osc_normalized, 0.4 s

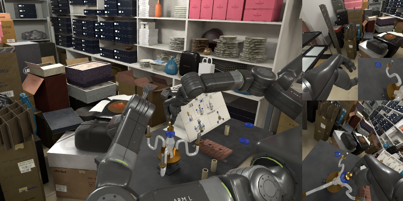R 512 132 233, 1 0 -100, 100 -4 1, 0, tips 7 45 121, 18 46 121, 8 60 126, -10 43 56, -22 42 51. L 476 343 251, 30 -41 -86, -81 -58 0, 24, tips 15 -28 124, 24 -66 125, 6 -66 125, -10 -40 66, -22 -39 60. Base. Camera -192 635 666, 81 -47 -36, -50 -87 1

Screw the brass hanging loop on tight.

[0.000, 0.000, 0.000, 0.000, 0.000, 0.000, 1.00, 0.009, -0.001, -0.005, 0.000, 0.000, 0.000, 0.000, 0.000, 0.000, 0.000, 0.000, 0.000, 0.000, 0.000, 0.000, 0.000, 0.000, 0.000, 0.000, 0.000, 0.000, 0.50, 0.000, 0.000, 0.000, 0.000, 0.000, 0.000, 0.000, 0.000, 0.000, 0.000, 0.000, 0.000, 0.000, 0.000, 0.000, 0.000, 0.000, 0.000]
